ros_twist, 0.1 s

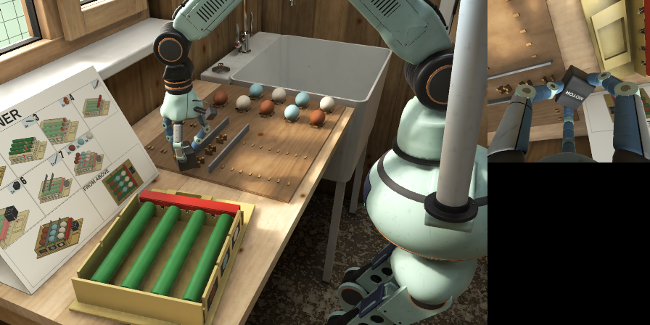R 483 167 93, -4 -3 -100, 70 71 -5, 48, tips 0 -16 145, 35 20 146, -34 19 146. Base. Camera -12 955 650, 34 -77 -55, -91 -41 0

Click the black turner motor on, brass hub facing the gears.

twist: {linear: {x: -0.030, y: 0.065, z: -0.001}, angular: {x: 0.00, y: 0.01, z: 0.74}}
gripper: {position: 0.033}
thumb: {thumb_x: 0.000, thumb_y: 0.000, thumb_z: 0.000}
index: {index_x: 0.000, index_y: 0.000, index_z: 0.000}
middle: {middle_x: 0.000, middle_y: 0.000, middle_z: 0.000}
cmd_vel: {linear: {x: 0.000, y: 0.000}, angular: {z: 0.00}}
